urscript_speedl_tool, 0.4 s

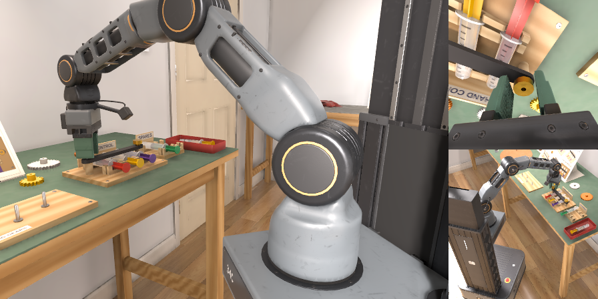R -330 189 730, 0 100 0, 15 0 -99, 33. Base. Camera 259, 0 24 97, 100 -1 0

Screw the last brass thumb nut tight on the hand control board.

speedl(in_tool([0.000, 0.000, 0.000, -0.01, 0.00, -2.05]), a=5)
rq_move(165)
set_base([0.000, 0.000, 0.000])
